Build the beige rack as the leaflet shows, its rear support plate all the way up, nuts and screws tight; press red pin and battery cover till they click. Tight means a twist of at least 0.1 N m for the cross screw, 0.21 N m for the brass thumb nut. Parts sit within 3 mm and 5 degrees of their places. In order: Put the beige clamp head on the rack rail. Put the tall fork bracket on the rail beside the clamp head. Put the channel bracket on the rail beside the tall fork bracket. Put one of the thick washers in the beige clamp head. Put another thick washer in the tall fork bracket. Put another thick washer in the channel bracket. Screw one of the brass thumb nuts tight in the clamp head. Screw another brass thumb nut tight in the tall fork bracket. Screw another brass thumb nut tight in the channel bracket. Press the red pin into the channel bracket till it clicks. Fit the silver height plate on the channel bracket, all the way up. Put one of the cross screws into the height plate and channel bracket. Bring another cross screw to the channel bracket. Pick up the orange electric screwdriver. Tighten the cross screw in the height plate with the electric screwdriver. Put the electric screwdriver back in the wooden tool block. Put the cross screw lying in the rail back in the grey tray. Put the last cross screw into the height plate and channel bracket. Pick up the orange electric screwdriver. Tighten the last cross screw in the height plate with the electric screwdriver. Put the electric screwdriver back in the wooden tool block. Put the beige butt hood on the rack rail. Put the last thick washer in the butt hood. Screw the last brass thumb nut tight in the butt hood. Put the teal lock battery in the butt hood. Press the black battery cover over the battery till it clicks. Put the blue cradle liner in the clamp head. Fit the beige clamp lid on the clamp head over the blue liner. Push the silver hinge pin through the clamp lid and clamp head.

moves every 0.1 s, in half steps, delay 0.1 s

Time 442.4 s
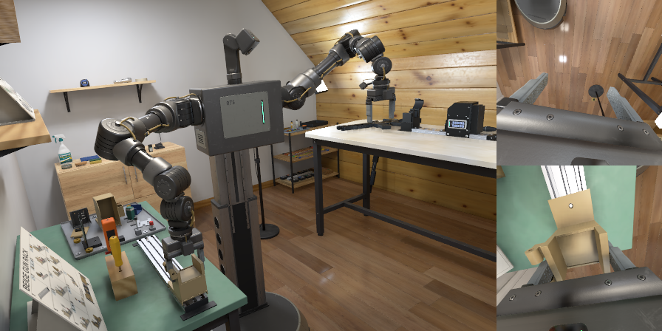C515 R442645479500600502584500554084e398540501 L633564611500600500590500544110e621483671

R501512503e505500499
R502504501500498500500
hold
hold
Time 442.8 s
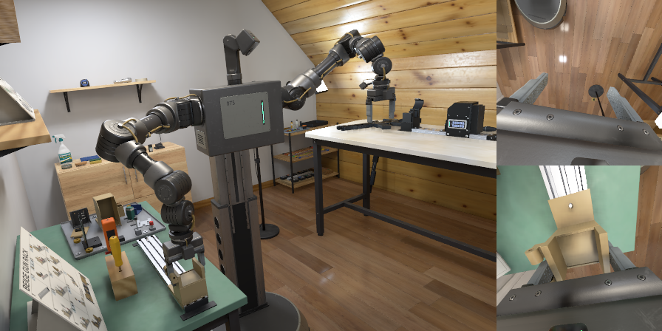C515 R442647479499600502584500554084e399541501 L633564611500600500590500544110e621483671

hold
R501500503500500500520
hold
hold
hold
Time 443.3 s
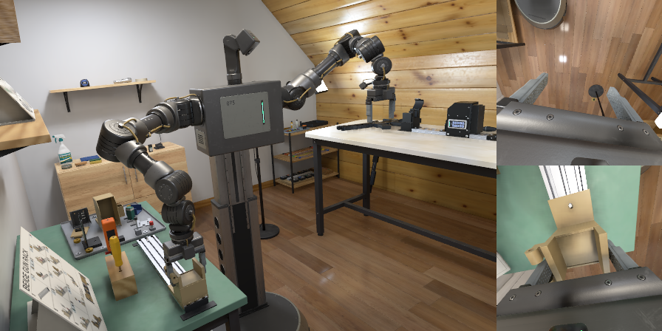C515 R442647479499600501584500554096e399541501 L633564612500600500590500544110e621483671

hold
hold
R497492501
R499476502
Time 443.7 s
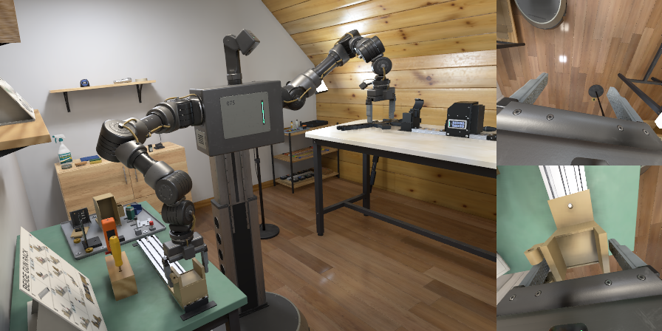C515 R442648479499600502584500554104e399541501 L633564611500600500590500544110e621483671

R500456500
R500442500
R500432500
R502426501500502500500
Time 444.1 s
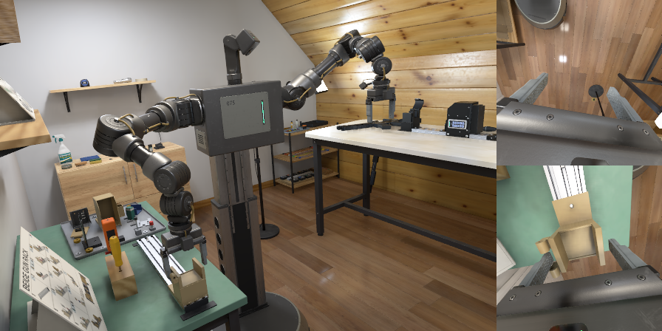C515 R442639479500600501584500554104e397537502 L633564612500600500590500544110e621483671

R512420507500508500500
R530418516500520500500e504452500
R547418524502530501500
R556422527502536501500
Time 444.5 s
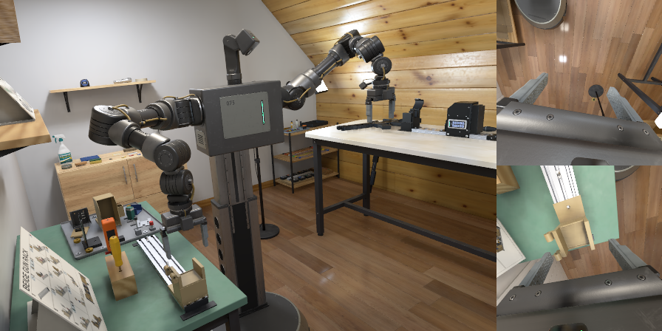C515 R445624481500600501588500547104e395529502 L633564612500600500590500544110e621483671

R556428527500536500500
R552434527500534500500e537448497
R543444522500528500500e536446498
R534454518500522500500
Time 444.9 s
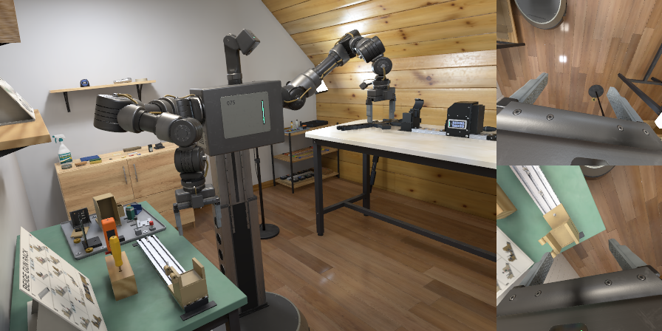C515 R456610486500600501597500525104e400521501 L633564612500600500590500544110e621483671

R522470514500514500500
hold
R503496502502502501500
hold
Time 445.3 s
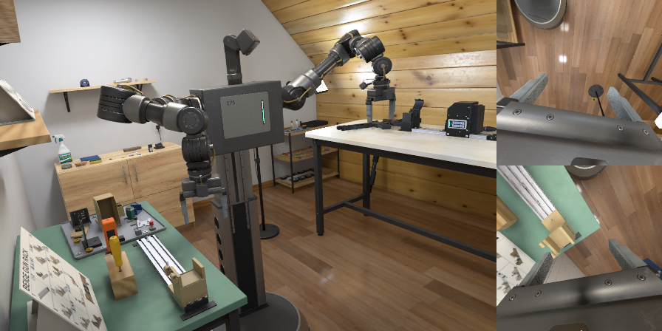C515 R460605488500600500599500517104e404515501 L634564612500600500590500544110e621483671

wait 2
R500500500
hold
R499502497
hold
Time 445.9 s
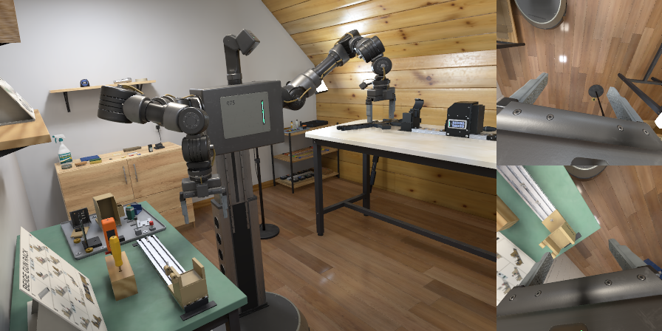C515 R460605488500600501599500517104e405515501 L633564612500600500590500544110e621483671

hold
hold
hold
B500500494
B500500484
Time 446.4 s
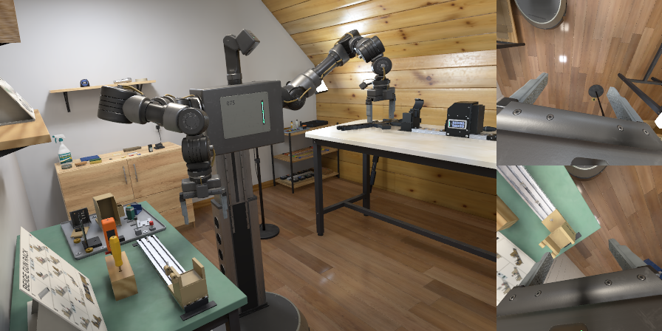C515 R460605488500600501599500517104e405515501 L633564612500600500590500544110e621483671

B500500470
R496500500 L498498496 B500500458
L496498495 B500500447
R494500499 B500500438
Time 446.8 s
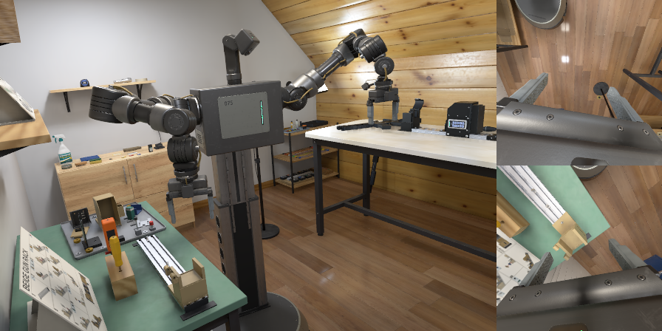C515 R447605490499600501600500508104e395515507 L631564598500600500594500535110e624483661

R496500500 L497500498 B500500430
B500500425
R499500502500502500500 B500500419
B500500417
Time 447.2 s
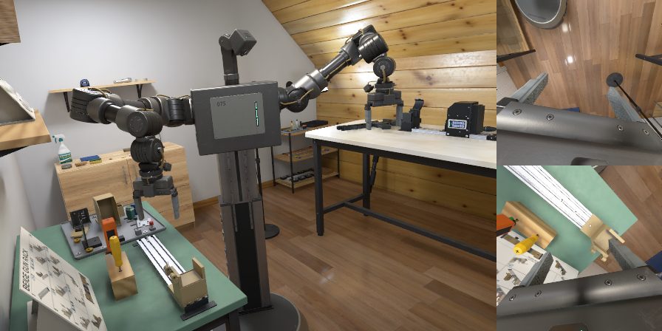C515 R418605500500600501599500488104e372515526 L620564568500600500599500516110e626483633

L498498499 B500500418
B500500418
B500500422
L501500503 B500500426
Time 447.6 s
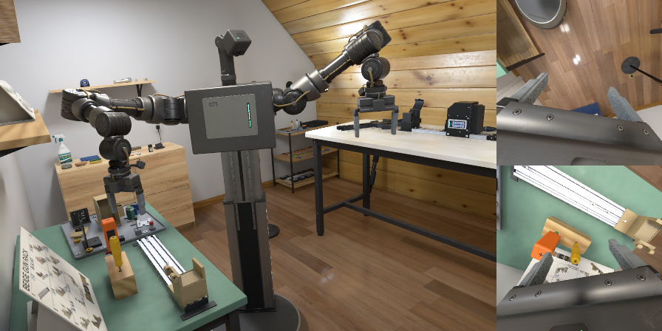C515 R388605518500600501593500464104e349516554 L600564537500600500600500492110e621483599

B500500435
B500500443
B500500454
R503498499 L503500502 B500500465
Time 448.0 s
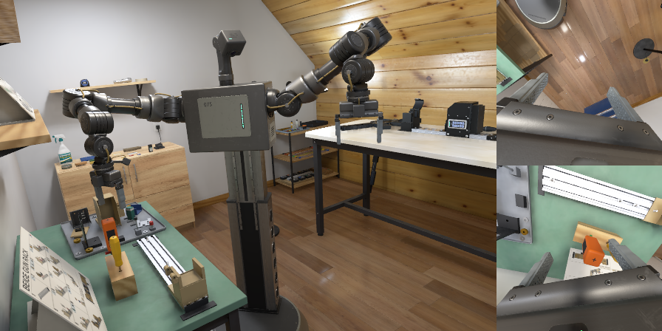C515 R368605536501600501586500448104e336516580 L581564517500600500597500475110e611483572

B500500477
R504498498 B500500489
R504500498500498500500 L503500502
hold
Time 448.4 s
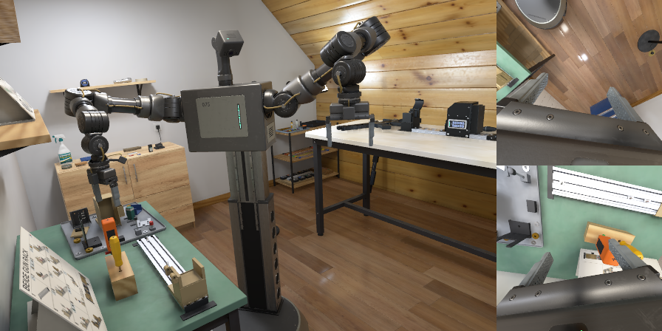C515 R363605543501600501582500443104e333515591 L574564511500600500595500469110e607483563

hold
L500500500
hold
hold
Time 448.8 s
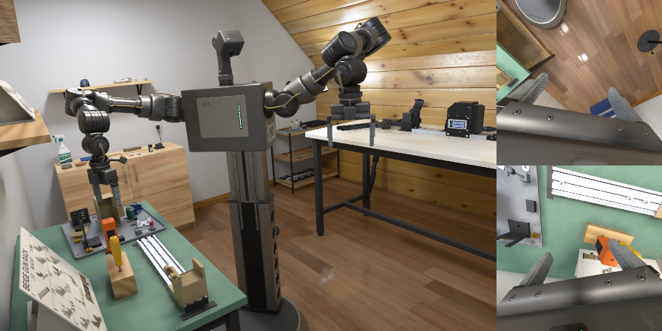C515 R363605542501600501583500444104e333516590 L574564512500600500595500469110e607483563

hold
hold
R489502510500502500500
R473508521500506500500
R451514538500510500500
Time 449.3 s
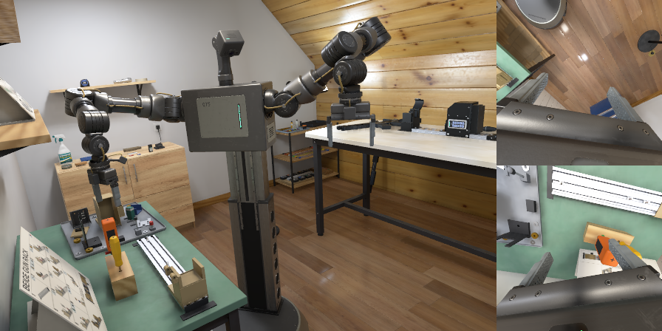C515 R363605543501600501583500444104e333516591 L575564512500600500595500469110e607483563

R436520552500514500500
R421524564500516500500
R415530570499518502500
R411534573499518502500e465526589
